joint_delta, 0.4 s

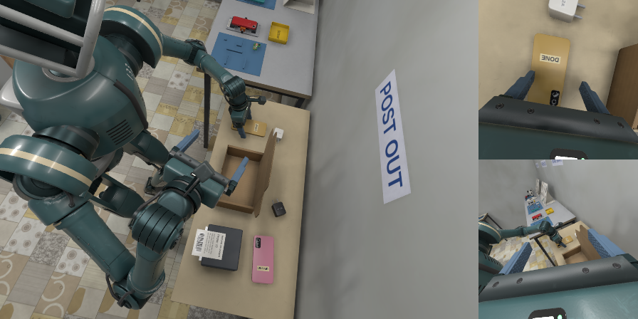R joints 52 30 -5 125 -84 86 0, 386 -95 399, 25 92 -30, 96 -27 -5, 110. L joints 25 46 -33 121 -139 93 41, 440 238 31, 35 -3 -94, -6 -100 1, 88. Torso joints 361. Base. Camera 419 -342 862, 3 45 -89, 97 20 13

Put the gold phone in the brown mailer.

R501499498499498500499500 L486500494483490475492500 B500500500
